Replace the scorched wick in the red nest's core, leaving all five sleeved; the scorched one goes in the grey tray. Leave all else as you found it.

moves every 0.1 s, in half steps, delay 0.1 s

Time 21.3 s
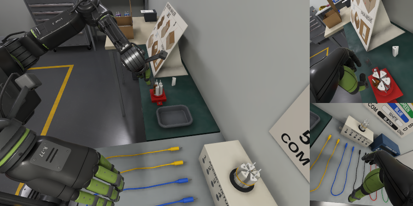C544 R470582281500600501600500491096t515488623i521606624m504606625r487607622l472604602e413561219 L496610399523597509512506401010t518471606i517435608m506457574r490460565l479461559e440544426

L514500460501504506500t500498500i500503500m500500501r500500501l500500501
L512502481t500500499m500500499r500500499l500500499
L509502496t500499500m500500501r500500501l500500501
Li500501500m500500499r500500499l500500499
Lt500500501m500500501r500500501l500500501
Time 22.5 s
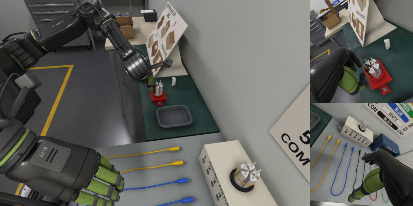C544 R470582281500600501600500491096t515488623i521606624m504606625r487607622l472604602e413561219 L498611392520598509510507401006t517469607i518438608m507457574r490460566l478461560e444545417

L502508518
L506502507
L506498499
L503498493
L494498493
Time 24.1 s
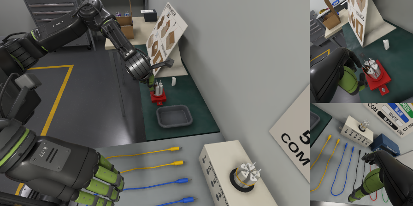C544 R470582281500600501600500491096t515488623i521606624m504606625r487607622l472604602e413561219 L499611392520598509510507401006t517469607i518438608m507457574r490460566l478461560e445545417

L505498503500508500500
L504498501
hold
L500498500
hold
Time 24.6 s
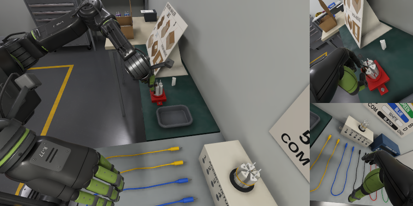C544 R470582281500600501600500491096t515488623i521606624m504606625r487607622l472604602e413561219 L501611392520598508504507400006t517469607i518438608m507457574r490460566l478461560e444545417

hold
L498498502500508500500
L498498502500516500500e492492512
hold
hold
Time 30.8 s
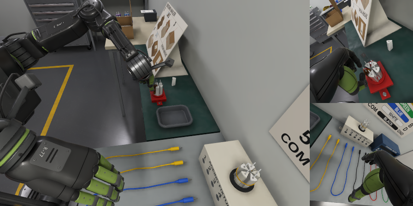C544 R470582281500600501600500491096t515488623i521606624m504606625r487607622l472604602e413561219 L499613394520597510516507402006t517469607i518438608m507457574r490460566l479461560e445546417

L493498495
L487496495
L492490491
L502484489
L507488492
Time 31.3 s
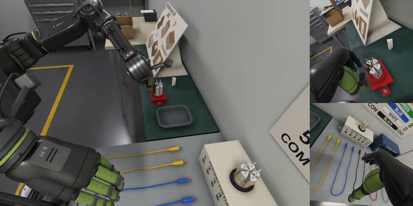C544 R470582281500600501600500491096t515488623i521606624m504606625r487607622l472604602e413561219 L498611392520597510516507402006t517469607i518438608m507457574r490460566l479461560e445546416

L506496499
L504500501
L500500502
hold
hold
L502498502498484500500
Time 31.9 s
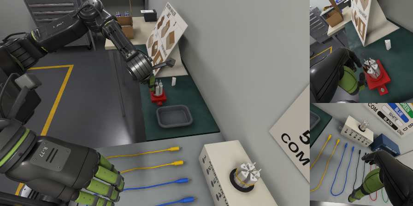C544 R470582281500600501600500491096t515488623i521606624m504606625r487607622l472604602e413561219 L499611391520597510516507402006t517469607i518438608m507457574r490460566l479461560e445546415

L504498501498470500500
L506500501500478500500
L505500503
hold
L498498502500500500500
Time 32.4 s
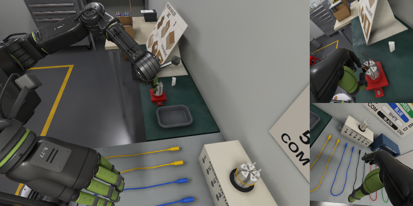C544 R470582281500600501600500491096t515488623i521606624m504606625r487607622l472604602e413561219 L501611392518598513530507405006t517469607i518438608m507457574r490460566l479461560e447548412

hold
hold
hold
hold
hold
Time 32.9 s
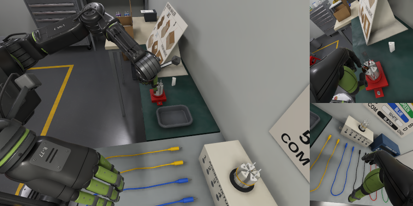C544 R470582281500600501600500491096t515488623i521606624m504606625r487607622l472604602e413561219 L501611392518598513530507405006t517469607i518438608m507457574r490460566l479461560e447548412

hold
L500498502500498500500
hold
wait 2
Lt500495500i500505500
hold
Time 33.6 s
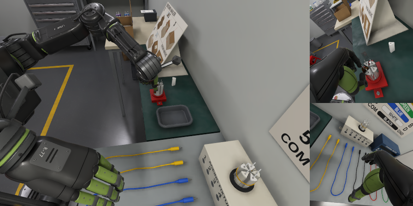C544 R470582281500600501600500491096t515488623i521606624m504606625r487607622l472604602e413561219 L501611392517598513531507405006t517469607i518438608m507457574r490460566l479461560e447548411

Li500505500
Lt500502499i500501499
Lt501501498i501502498m500500498r500500499l500500499
Lr500500498l500500498
Li500502499m500500497r500500497
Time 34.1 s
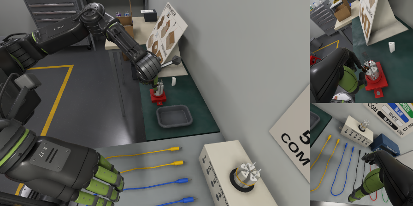C544 R470582281500600501600500491096t515488623i521606624m504606625r487607622l472604602e413561219 L501611392518598513531507405002t517467606i518442608m507457574r490460566l479461559e447548411

Lt500499500l500500498
hold
Li500501500m500500499
hold
hold
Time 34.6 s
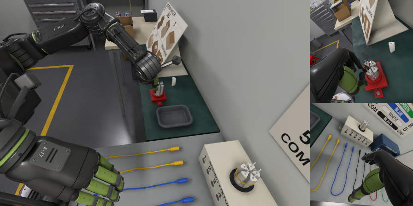C544 R470582281500600501600500491096t515488623i521606624m504606625r487607622l472604602e413561219 L501611392518598513531507405002t518467606i518442607m507457571r490460563l478461557e447548411

hold
L498496500
L498492500
L498488500t500499500i500502500
L498482500
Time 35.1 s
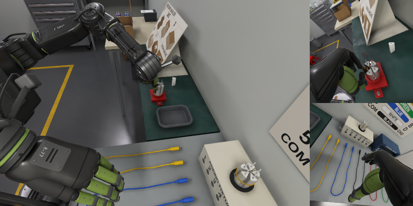C544 R470582281500600501600500491096t515488623i521606624m504606625r487607622l472604602e413561219 L501611392518598513531507405002t518466606i518443608m507457571r490460563l478461557e447548411

L498476502t500499500e495484497
L498472502t500495500i501505500m499500504r500500503l500500503
L498472500
L498476500
Lt500498500i500502500m500499501
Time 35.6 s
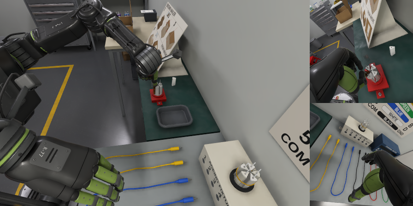C544 R470582281500600501600500491096t515488623i521606624m504606625r487607622l472604602e413561219 L501605392518598513531507405000t518462606i519447608m506457573r490460565l478461559e446545411

Lt500497500
L498498500t499501500i499497500
Lt500508501i499490500
Lt500508501
Lt500506500i499493500
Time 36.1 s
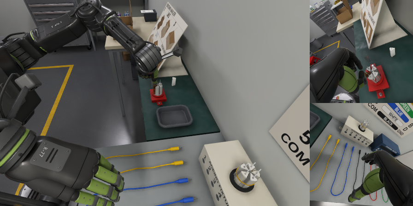C544 R470582281500600501600500491096t515488623i521606624m504606625r487607622l472604602e413561219 L501603392517598513531507405001t518465607i519442608m506456574r490460566l478461560e446544411

hold
hold
hold
L490498500
L479496498e493488506
L480508500500508500500e491482506
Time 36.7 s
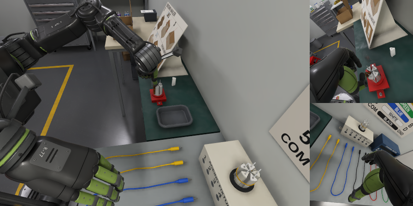C544 R470582281500600501600500491096t515488623i521606624m504606625r487607622l472604602e413561219 L500603392517598513531507405007t517469607i518438608m506456574r490460566l478461560e446544411

L486526503500520500500e492490512
L499534504500522500500e497502513
L511530504500518500500
L513520503500510500500
L509508502
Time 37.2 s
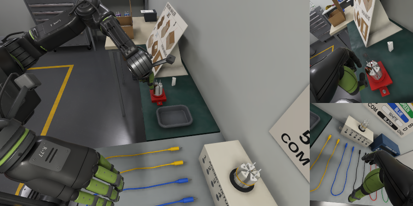C544 R470582281500600501600500491096t515488623i521606624m504606625r487607622l472604602e413561219 L499610392519598510517507402007t517469607i518438608m506456574r490460566l478461560e445542414

L504500501
hold
hold
hold
hold
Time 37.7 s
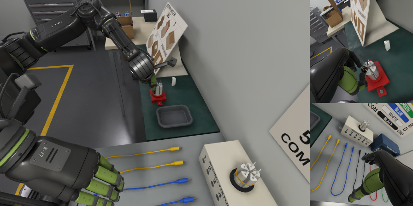C544 R470582281500600501600500491096t515488623i521606624m504606625r487607622l472604602e413561219 L500611392519598510516507402007t517469607i518438608m506456574r490460566l478461560e445543413

L498498500500498500500
L498498500500494500500
hold
hold
L498498500
hold
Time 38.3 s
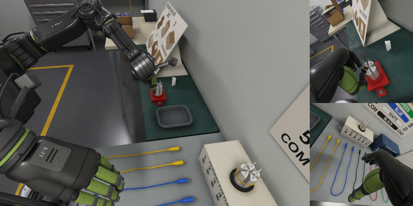C544 R470582281500600501600500491096t515488623i521606624m504606625r487607622l472604602e413561219 L500611392519598511518507402007t517469607i518438608m506456574r490460566l478461560e445544413

hold
L500500500
hold
hold
L498498500
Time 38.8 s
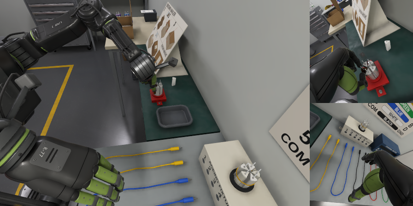C544 R470582281500600501600500491096t515488623i521606624m504606625r487607622l472604602e413561219 L501611392519598511518507402007t517469607i518438608m506456574r490460566l478461560e446544413

hold
hold
hold
Lt500495500i501505500
hold
Li500505500
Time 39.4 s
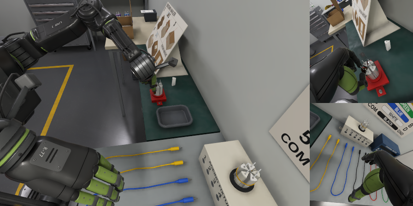C544 R470582281500600501600500491096t515488623i521606624m504606625r487607622l472604602e413561219 L501611392519598511518507402005t517468607i518439608m506456574r490460566l478461560e446544412

Lt500502499i500501499
Lt500501498i500502498m500500498r500500499l501500499
Lt500500498i500503498m500500497r500500498l501500498
L498498500i500502499r500500497
Lt500498500m500500498l500500498
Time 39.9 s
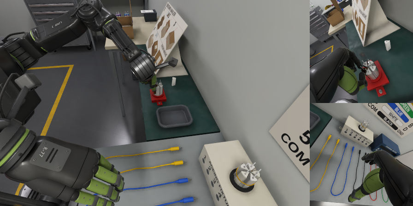C544 R470582281500600501600500491096t515488623i521606624m504606625r487607622l472604602e413561219 L501611392519598511518507402003t517467606i518442608m506456573r490460565l479461559e446544412

hold
hold
L498496500
L498492500
L498486500
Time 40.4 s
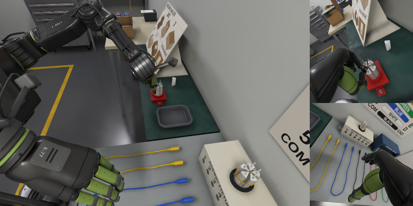C544 R470582281500600501600500491096t515488623i521606624m504606625r487607622l472604602e413561219 L501611392519598511518507402003t517467606i518442608m506456571r490460563l479461557e446544412

L498480502
L498474502
L498472500
L498472500
L498472502
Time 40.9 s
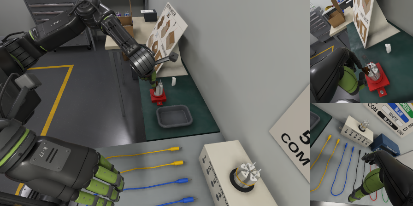C544 R470582281500600501600500491096t515488623i521606624m504606625r487607622l472604602e413561219 L501606392519598511518507402002t517467606i518442608m506456571r490460563l479461557e445542413

L498470502
L498472500
L498472500i500501500
L498474500t500496501i500504501m500500504r500500503l500500503
L498484500
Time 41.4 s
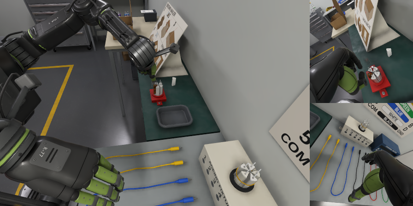C544 R470582281500600501600500491096t515488623i521606624m504606625r487607622l472604602e413561219 L500599392519598511518507402001t517465606i519443607m506456571r490460563l479461557e443539413

Lt500496500i500505500
Lt500496500
L495506503500500498500t500509501i499489500
L487520507501500496500
L482532510501500494500t500507500i499492500
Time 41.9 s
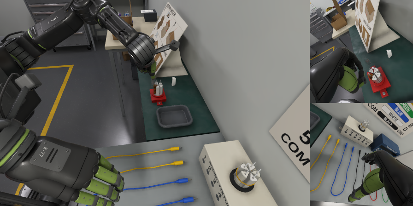C544 R470582281500600501600500491096t515488623i521606624m504606625r487607622l472604602e413561219 L500597392520598511518507402000t517462607i519446608m506456574r490460566l479461560e443538413

L482540510501500494500t500501499
L485546507501500494500
L491552504
L498544502
L504524501
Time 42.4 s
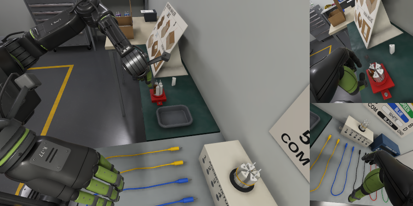C544 R470582281500600501600500491096t515488623i521606624m504606625r487607622l472604602e413561219 L497609394524596512519507402007t517468606i518437608m506456574r490460566l479461560e444543417

L504506501
hold
hold
hold
L502498502
L505498503
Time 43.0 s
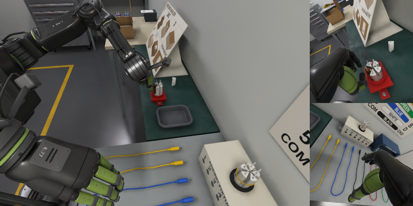C544 R470582281500600501600500491096t515488623i521606624m504606625r487607622l472604602e413561219 L498613394524596511519507402007t517468606i518437608m506456574r490460566l479461560e444545417

L504498501
L502498498
hold
hold
hold
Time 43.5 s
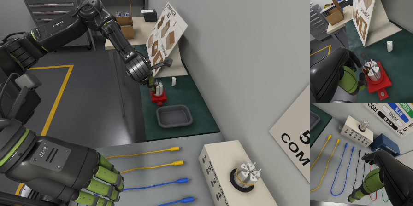C544 R470582281500600501600500491096t515488623i521606624m504606625r487607622l472604602e413561219 L499613394524596511519507402007t517468606i518437608m506456574r490460566l479461560e445545416

L494498499
L489498498e499494496
L492498491e502494489
L499498484
L502500479
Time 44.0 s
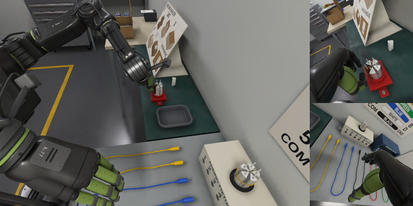C544 R470582281500600501600500491096t515488623i521606624m504606625r487607622l472604602e413561219 L498613392524596512519507402007t517468606i518437608m506456574r490460566l479461560e445544416

L502500481
L502498491
L504498499
hold
L500498502
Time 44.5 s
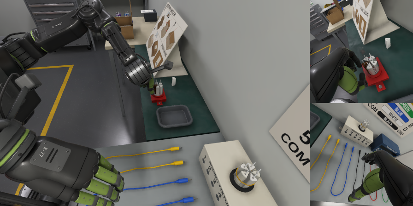C544 R470582281500600501600500491096t515488623i521606624m504606625r487607622l472604602e413561219 L499613389524596512519507402007t517468606i518437608m506456574r490460566l479461560e446545412

hold
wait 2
L500498502
hold
L500498502
hold
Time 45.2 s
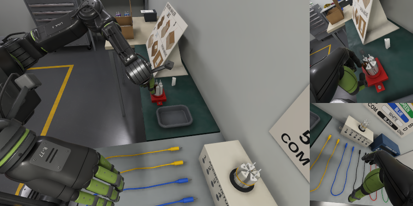C544 R470582281500600501600500491096t515488623i521606624m504606625r487607622l472604602e413561219 L500613389524596511519507402007t517468606i518437608m506456574r490460566l479461560e446545412

hold
hold
L494498501
L490498500i500501500
L493498504t500498499i500502499m500500498r500500499l500500499
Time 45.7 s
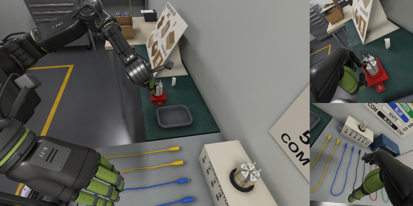C544 R470582281500600501600500491096t515488623i521606624m504606625r487607622l472604602e413561219 L499613389524596511519507402007t517468606i518437608m506456574r490460566l479461560e446545412

L495498507500498500500t500496500i500504500m500500499r499500500l501500500
L496498509t500498499i500502499l500500499
L496498509t500497500i500504500m500500501r500500501l500500501
L498496509
L498498509t500498500i500503500
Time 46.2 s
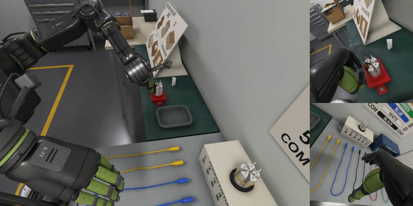C544 R470582281500600501600500491096t515488623i521606624m504606625r487607622l472604602e413561219 L498613391524596512519507402001t517465606i518441608m506457574r490460566l478461560e446545414

Lt500498500l501500500
Lt500501500m500500499r500500499l501500499
L500498502t500499500m500500501r499500500
L504498501t500501500i500502500m500500499r500500499l500500499
L504498501t500498500i500501500m500500501r500500501
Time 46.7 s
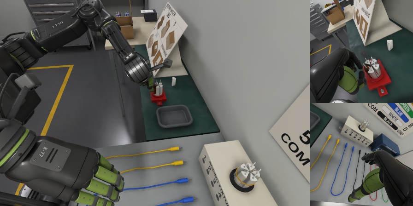C544 R470582281500600501600500491096t515488623i521606624m504606625r487607622l472604602e413561219 L499613392524596512519507402000t517464606i518443608m506457574r490460566l479461559e445545415

L502498502t500499500i500502500m500500499r500500499
Li500499500m500500501r500500501
Ll500500501
Li500499500
hold
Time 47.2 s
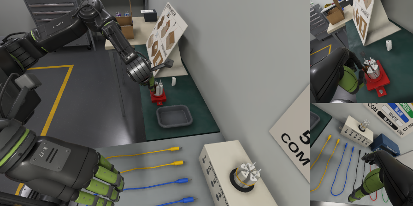C544 R470582281500600501600500491096t515488623i521606624m504606625r487607622l472604602e413561219 L499613392524596512519507402000t517463606i519443608m507457574r490460566l479461560e445545414

hold
L496498501
L494496499t500502500i500498500
L494494499
L496494501t500504500i499497500
